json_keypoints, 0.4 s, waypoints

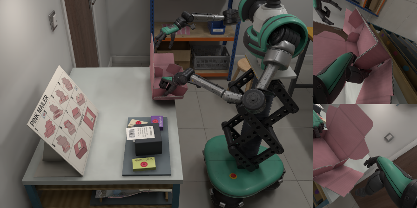R 527 -241 149, 33 11 -94, 82 47 34, 84, tips 15 -2 124, 24 96 125, 6 96 125, -10 40 66, -21 39 59. L 534 102 23, 51 9 -85, -18 98 -1, 0, tips 13 -40 124, 24 -51 126, 7 -51 123, -10 -43 56, -22 -42 51. Base. Camera 575 1402 901, 0 -81 -58, -100 0 0
{"right": {"points": [487.4, -254.3, 261.7, 484.4, -265.6, 131.5, 569.0, -217.3, 166.6], "thumb": [14.8, -2.4, 124.1], "index": [23.6, 96.2, 125.4], "middle": [6.2, 96.1, 125.5], "ring": [-9.5, 40.1, 66.3], "little": [-21.1, 38.8, 59.1]}, "left": {"points": [471.9, 91.3, 125.6, 531.7, 111.7, 23.1, 535.4, 92.1, 23.3], "thumb": [13.0, -40.0, 123.6], "index": [23.8, -51.2, 126.0], "middle": [6.7, -51.4, 122.8], "ring": [-10.0, -43.0, 55.8], "little": [-21.8, -41.9, 50.7]}, "base": [0.0, 0.0, 0.000]}

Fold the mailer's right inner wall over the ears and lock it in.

{"right": {"points": [456.7, -293.0, 228.0, 454.1, -285.9, 97.4, 548.3, -267.5, 138.1], "thumb": [14.9, -2.7, 124.1], "index": [23.5, 96.6, 125.4], "middle": [6.2, 96.6, 125.5], "ring": [-9.5, 40.1, 65.9], "little": [-20.9, 38.8, 59.1]}, "left": {"points": [474.0, 93.1, 109.8, 530.7, 114.7, 5.8, 534.4, 95.1, 5.6], "thumb": [20.5, -75.1, 104.8], "index": [17.4, -29.8, 115.5], "middle": [4.7, -38.4, 116.3], "ring": [-10.1, -43.2, 55.7], "little": [-21.3, -41.5, 51.0]}}
